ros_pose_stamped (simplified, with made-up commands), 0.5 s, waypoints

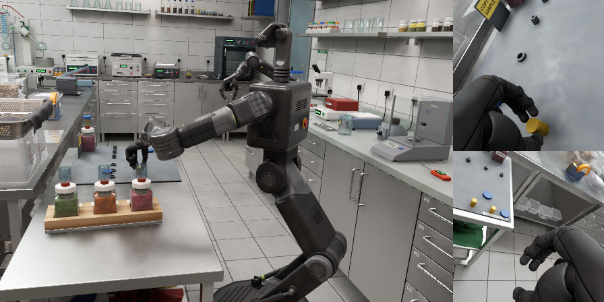R 398 -338 303, 0 0 -100, 97 25 0, 30, tips 15 25 125, 24 69 126, 6 69 125, -10 40 66, -21 39 60. L 526 229 44, 0 0 -100, -100 7 0, 21, tips 15 -28 125, 24 -65 125, 6 -65 125, -10 -40 66, -21 -39 60. Base. Camera -565 1532 585, 44 -86 -26, -88 -47 5
right_pose: {position: {x: 0.3983, y: -0.3379, z: 0.3029}, orientation: {x: 0.614, y: 0.790, z: 0.000, w: 0.000}}
right_gripper: {position: 0.0297}
right_thumb: {thumb_x: 0.0148, thumb_y: 0.0246, thumb_z: 0.1246}
right_index: {index_x: 0.0240, index_y: 0.0693, index_z: 0.1257}
right_middle: {middle_x: 0.0059, middle_y: 0.0694, middle_z: 0.1253}
right_ring: {ring_x: -0.0100, ring_y: 0.0400, ring_z: 0.0660}
right_little: {little_x: -0.0213, little_y: 0.0389, little_z: 0.0598}
left_pose: {position: {x: 0.5262, y: 0.2292, z: 0.0441}, orientation: {x: 0.682, y: -0.732, z: -0.001, w: 0.001}}
left_gripper: {position: 0.0213}
left_thumb: {thumb_x: 0.0152, thumb_y: -0.0285, thumb_z: 0.1245}
left_index: {index_x: 0.0239, index_y: -0.0647, index_z: 0.1253}
left_middle: {middle_x: 0.0062, middle_y: -0.0649, middle_z: 0.1252}
left_ring: {ring_x: -0.0100, ring_y: -0.0404, ring_z: 0.0662}
left_little: {little_x: -0.0212, little_y: -0.0392, little_z: 0.0598}
base: {forward: 0.0000, left: 0.0000, turn_left: 0.000}

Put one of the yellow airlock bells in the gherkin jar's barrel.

right_pose: {position: {x: 0.3977, y: -0.3370, z: 0.3036}, orientation: {x: 0.613, y: 0.790, z: 0.000, w: 0.001}}
right_gripper: {position: 0.0301}
right_thumb: {thumb_x: 0.0150, thumb_y: 0.0243, thumb_z: 0.1250}
right_index: {index_x: 0.0240, index_y: 0.0694, index_z: 0.1257}
right_middle: {middle_x: 0.0058, middle_y: 0.0695, middle_z: 0.1254}
right_ring: {ring_x: -0.0103, ring_y: 0.0408, ring_z: 0.0653}
right_little: {little_x: -0.0210, little_y: 0.0389, little_z: 0.0599}
left_pose: {position: {x: 0.5262, y: 0.2290, z: 0.0440}, orientation: {x: 0.682, y: -0.732, z: -0.001, w: 0.001}}
left_gripper: {position: 0.0001}
left_thumb: {thumb_x: 0.0152, thumb_y: -0.0340, thumb_z: 0.1245}
left_index: {index_x: 0.0232, index_y: -0.0597, index_z: 0.1252}
left_middle: {middle_x: 0.0062, middle_y: -0.0600, middle_z: 0.1251}
left_ring: {ring_x: -0.0100, ring_y: -0.0404, ring_z: 0.0653}
left_little: {little_x: -0.0213, little_y: -0.0387, little_z: 0.0598}
base: {forward: 0.0001, left: -0.0002, turn_left: 0.000}
